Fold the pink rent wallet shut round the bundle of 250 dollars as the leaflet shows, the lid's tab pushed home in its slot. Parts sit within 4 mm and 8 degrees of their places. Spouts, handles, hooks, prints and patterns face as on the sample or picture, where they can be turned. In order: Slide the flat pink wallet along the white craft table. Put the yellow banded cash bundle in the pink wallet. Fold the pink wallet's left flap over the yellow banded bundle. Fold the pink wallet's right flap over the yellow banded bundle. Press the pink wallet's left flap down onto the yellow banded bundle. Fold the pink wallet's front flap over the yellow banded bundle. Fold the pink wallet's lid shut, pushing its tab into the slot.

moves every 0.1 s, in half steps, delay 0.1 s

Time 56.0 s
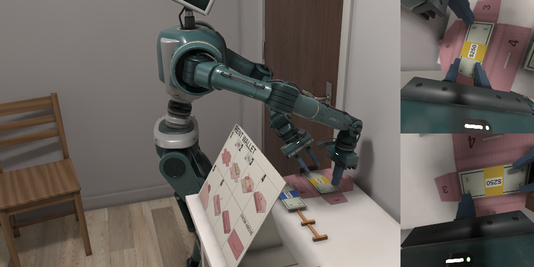C524 R604702579482598495467499594000e553611556 L591697603548580463413539471043e556634696

R501486480504464496500 L506500494487508522540
R499486478504464496500 L506500494485510526500
R499488480504464496500 L506498494483510528500
R501492480504464496500 L506498492483510528500
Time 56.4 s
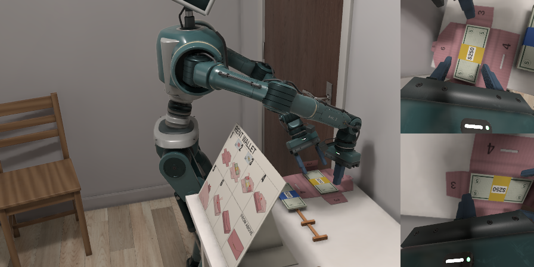C524 R604699575486599494443497582000e549609552 L593697602530583453405520474079e557634699

R501498478504466500500e494492492 L506502496485510524500
R503502476504466504500 L502508500487508520500
R503506476502464506500 L498516508490504512500
R501508476502464506500 L496524512494502504500
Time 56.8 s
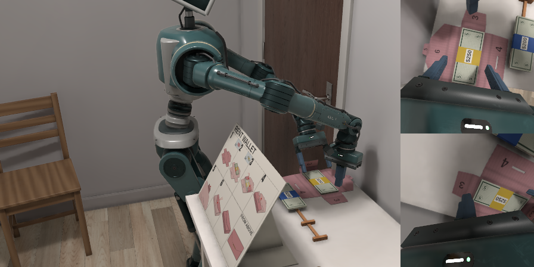C524 R604698570487599494423494563000e549608551 L594698601513581442402501479088e556636700

R501506476502464506500 L498526512496502500500
R503506474502464504500 L498526512498500500500
R503508476502464504500 L498526508
R501508474502464506500 L498528504
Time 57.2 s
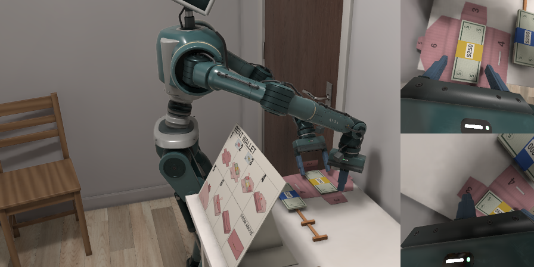C524 R604700563485598491408489536000e549610551 L593704604512579440402500480088e555640702

R501506476502464506500 L498530500
R503506476502464506500 L500532500500500500500
R505508474502464506500 L502532494
R505512472502464506500e502502504 L502532486
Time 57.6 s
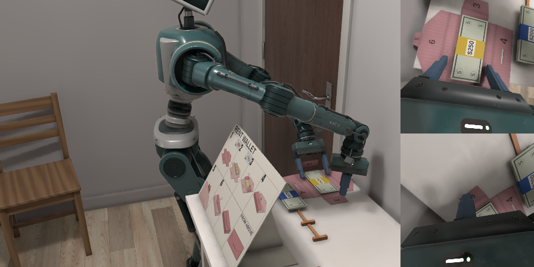C524 R604700559483598489402484513000e549612552 L593705604512578438402499480088e553641701

R505512472502466506500e502500504 L505532478
R507510474504466504500e502504502 L503532478
R505520478502472504500e504512506 L500532486
R504528484502480504500e504518510
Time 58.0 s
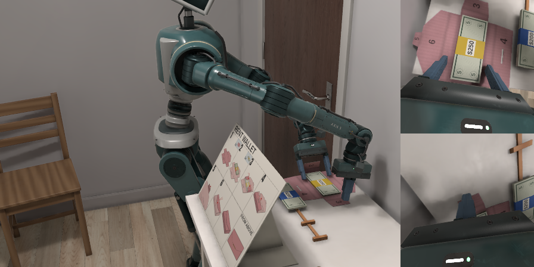C524 R605702553482597486403481487000e550613553 L594705600512578438402499480088e553640696

R504534490e506516514
R502534496500498500500e506516512
R502522498
hold
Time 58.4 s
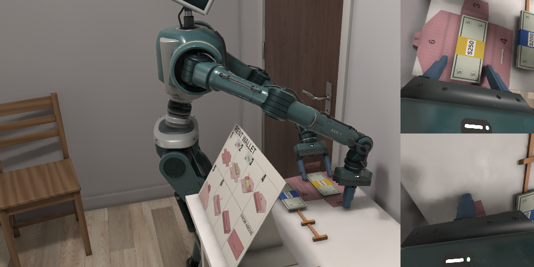C524 R605708552482597485404480480000e551616555 L594705600512578439402499480088e552640696

hold
R502506502
R500504508
R500502514
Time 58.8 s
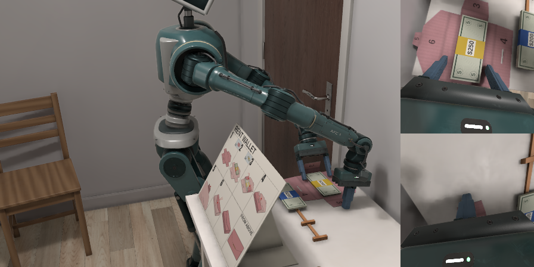C524 R605708553483597485404480480000e551616555 L594705600512578439402499480088e553640696

R500502510
R500500504
R500498500
R500492502
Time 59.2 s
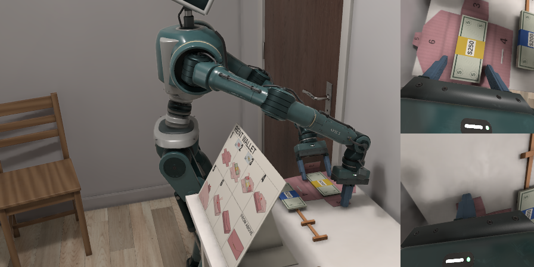C524 R604707555483597485404480481000e551615555 L594705600512578439402499480088e553640696

R500488506
R498484510
R498482514
R495484520
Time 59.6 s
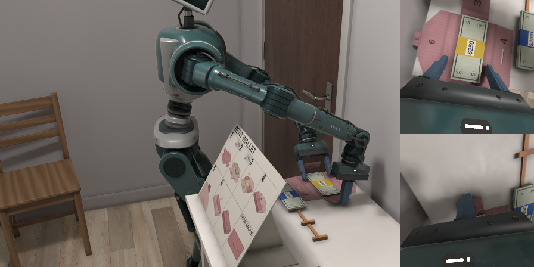C524 R604703556483597485404480481000e550612553 L594705600512578439402499480088e553640696

R495488520
R500498502502498502500
R507506480
R509518472
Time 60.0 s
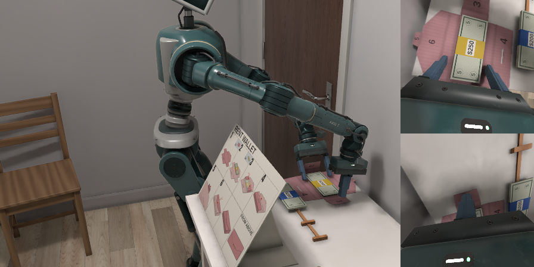C524 R604701557482597485404480480000e549611552 L594705600512578438402499480088e552640696

R511528472
R509532478
R504528488
R504518494
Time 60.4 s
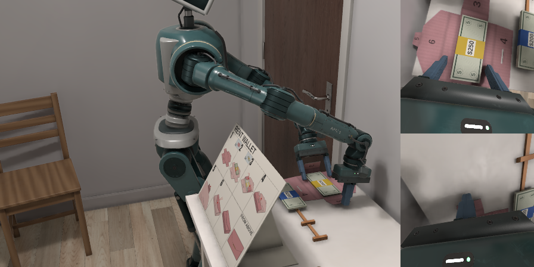C524 R605706553482597485404479480000e550615554 L594705600512578439402499480088e553640696

hold
hold
R502504498
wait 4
R504506496
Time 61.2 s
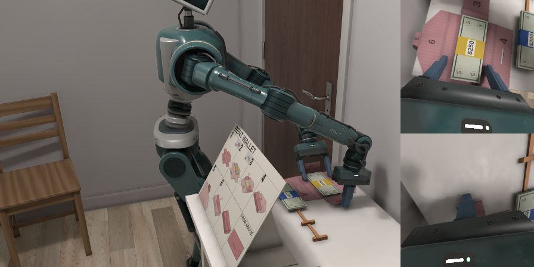C524 R605707553482597485404480480000e550616554 L594705600512578439402499480088e553640696

R506508496
hold
R504506498
hold
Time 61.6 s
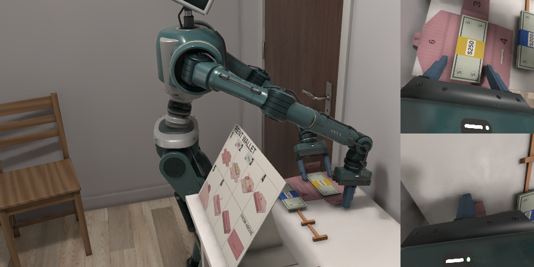C524 R605708553482597485404480480000e551616555 L594705600512578439402499480088e553640696

hold
R502506502
R502506508
R500506512
R500502514
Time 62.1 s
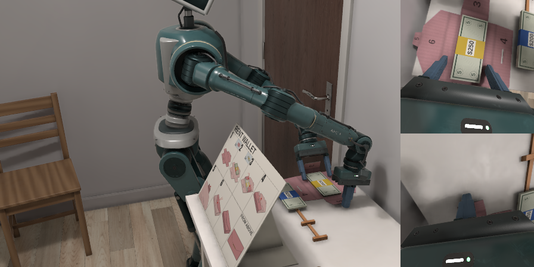C524 R605708555482597485404480480000e551616555 L594705600512578439402499480088e552640696

R500492512
R497482520e500478492
R495478532504500502500
R493480542
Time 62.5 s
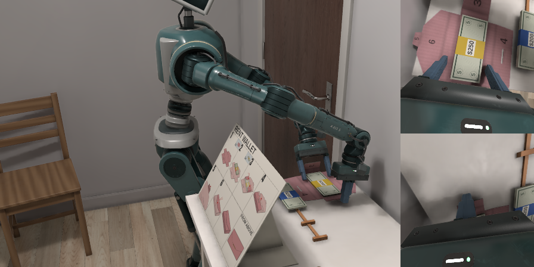C524 R604702559482597485404480480000e550612553 L594705600512578439402499480088e553640696

R491492542506500502500
R493502534506500502500
R497510522506502502500
R500518510506502502500
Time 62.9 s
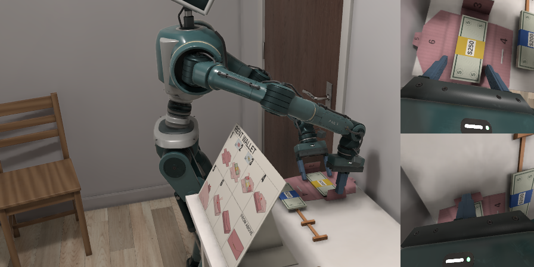C524 R602702566482598488404480480000e550611553 L594705600512578438402499480088e553640696

R502524496504500502500
R504526488
R506528486
R506528488
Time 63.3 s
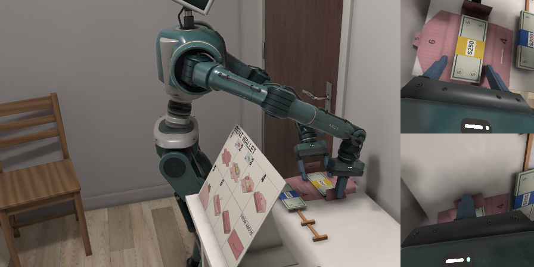C524 R603707564481598490404479480000e551615555 L594705600512578439402499480088e553640696

R504518500502500500500
R500508510
R500502512
R502498512
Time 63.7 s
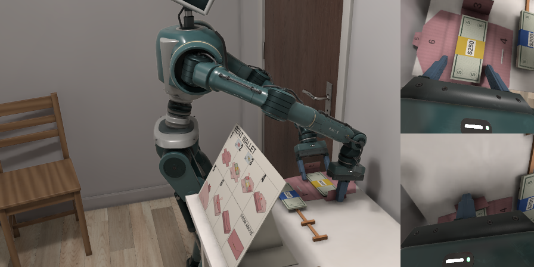C524 R603708564481598489404480480000e551616555 L594705600512578439402499480088e553640696

R502494514
R502492516
R501492518
R501494520
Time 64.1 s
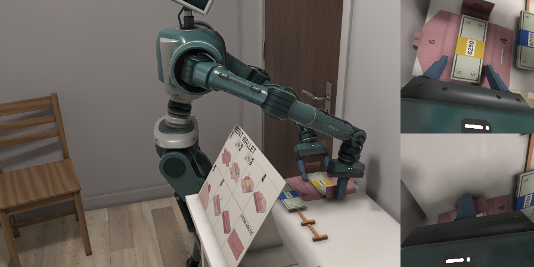C524 R603705565481598489404479480000e551614554 L594705600512578439402499480088e553640696

R503498518
R504500512
R502500512e504492502
R502502512e506492504
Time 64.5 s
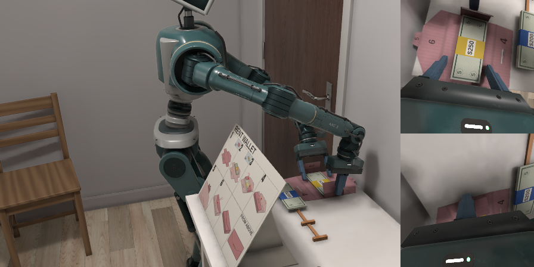C524 R603704569481598490404479480000e551613555 L594705600512578438402499480088e553640696

R504506510
R502506508500502500500
R502502506498516500500
R502496502496530498500
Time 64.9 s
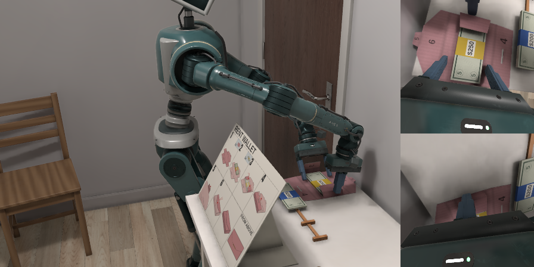C524 R603704571481598490403480485000e552613556 L594705600512578439402499480088e553640696

R504496502494536498500
R504496502494536498500
R502498506494536498500
R502500506494536498500
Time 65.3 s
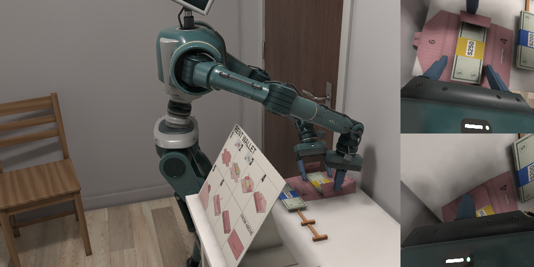C524 R603702572481598490402482513000e552612555 L594705600512578439402499480088e553640696

R504502504494536498500
R504502504494536498500e504494504
R504502506494536498500
R504502508494536496500
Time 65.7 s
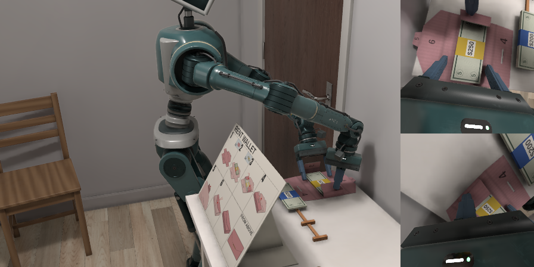C524 R603702574481598490409486540000e553611556 L594705600512578439402499480088e553640696

R504504508494536496500
R506504506494536498500
R506506508496536500500
R504506508496536498500
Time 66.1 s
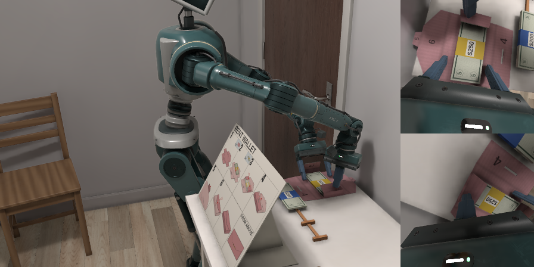C524 R604702577481598491426491567000e553612557 L594705600512578438402499480088e553640696

R504508506496536498500
R506508506496536498500e504498506
R506510506496536500500e510498512
R508510506496536500500
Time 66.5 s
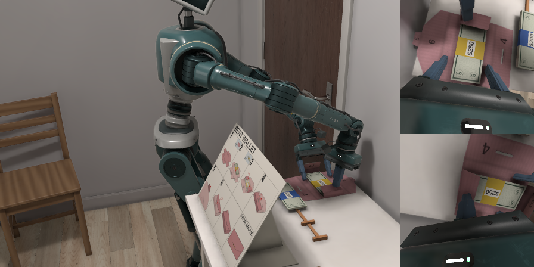C524 R604703578480598493445495583000e554612559 L594705600512578439402499480088e553640696

R506512506496536498500
R504516504496536498500
R504518502496536500500
R504518502498534500500
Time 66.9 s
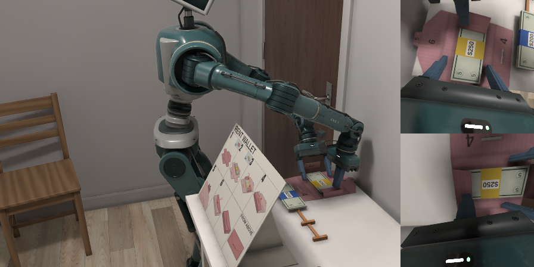C524 R605705580480598495473500596000e555613560 L594705600512578438402499480088e553640696

R504516500498520500500
hold
hold
R502518498 L498524496
R502522498 L500516498
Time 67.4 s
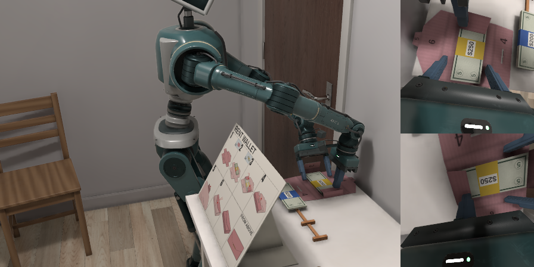C524 R605705580480598495479501598000e555614561 L594705600512578439402499480088e553640696

L500500504
L498480510
L498452514508496496500
L493436520516494494460
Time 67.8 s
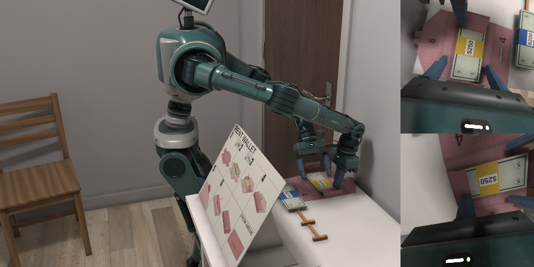C524 R605705580479598495479501598000e555614561 L593700602513580441402501479088e556637701

L489444534524492493460
L489462546528492489460
L493488552530492487460
L492510554532492485460
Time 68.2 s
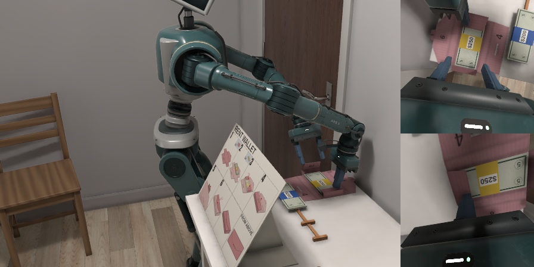C524 R605705580479598495479501598000e555614561 L590691610522587456404512475061e561628706

L492520554532492483460e508478498
L495522550530492483460
L497532532522494489461
L500544512514496494500
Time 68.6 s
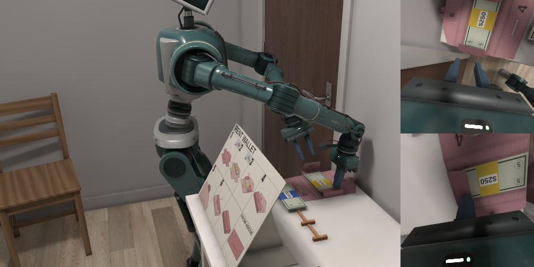C524 R605705580479598495479501598000e555614561 L588696622537591480409531474021e562626705

L504546498508498498500
L506542488
L507528472
L509512462
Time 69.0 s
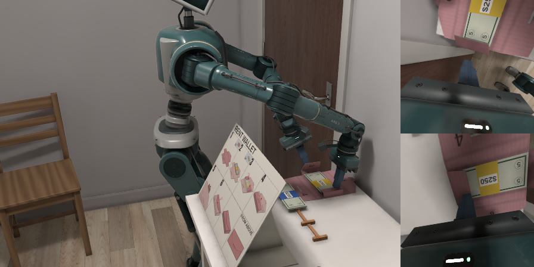C524 R605705580479598495479501598000e555614561 L589704620538591484409533474000e559629699

L507500470
L507494482
L506494488498502498500
L506496486496502498500
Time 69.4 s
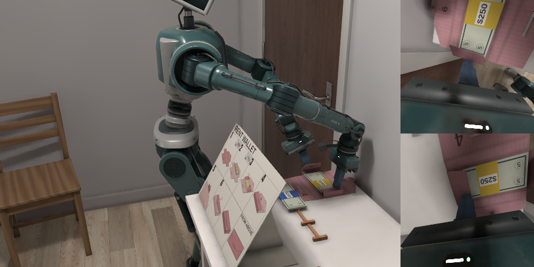C524 R605705580479598495479501598000e555614561 L590703615538591483409533475000e558629695

L506500486496500500500
L506502486496500500500
L502496484492502496500
L501490480490502494500
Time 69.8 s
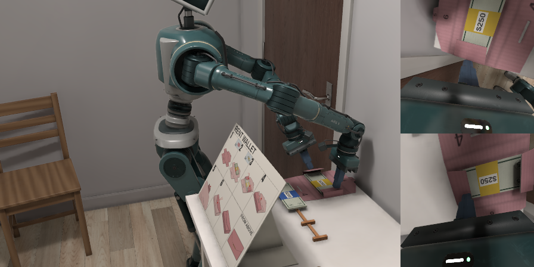C524 R605705580479598495479501598000e555614561 L591702612539590480409534474000e558629694

L501490478490502494500
L503494474490502492500
L505498474490500490500
L503502474490500488500
